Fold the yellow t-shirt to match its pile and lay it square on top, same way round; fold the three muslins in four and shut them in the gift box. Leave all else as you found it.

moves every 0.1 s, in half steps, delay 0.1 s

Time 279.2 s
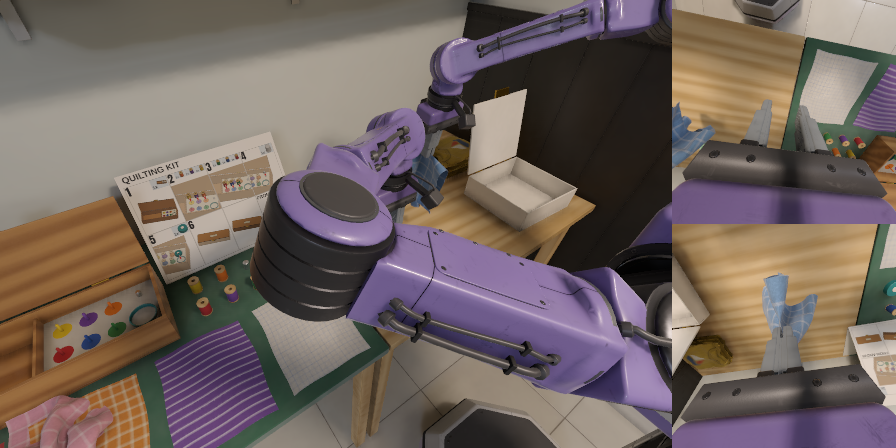C542 R553604429493599514416501446002e633523395 L524617371500600500416500445034e499544294

hold
R498500500
hold
hold
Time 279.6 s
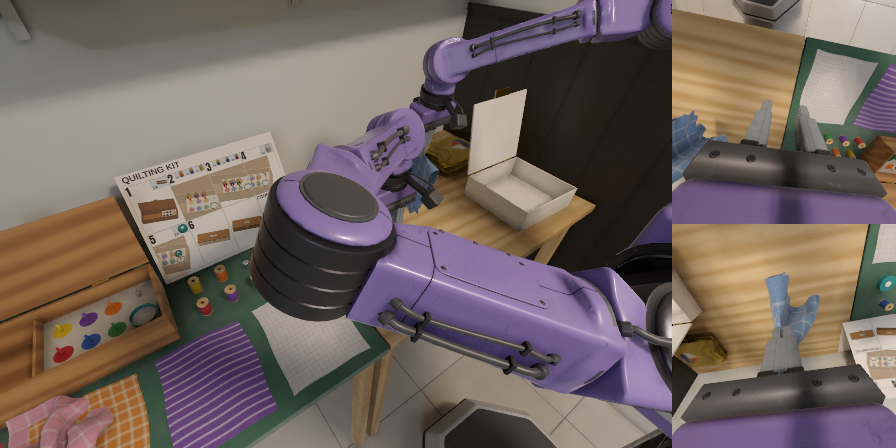C542 R549604429491599514416500446002e630525394 L524617371500600500416500445034e499544294

hold
hold
B509500500
B523500500
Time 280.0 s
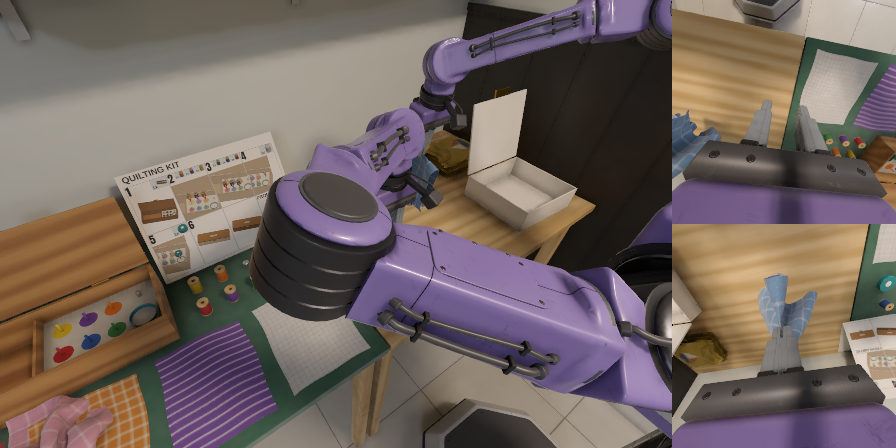C542 R549604429491599514416500446002e630525394 L524617371500600500416500445034e499544294

B539500500
B546500500
R493508511498500500500 B543500500
B529500500
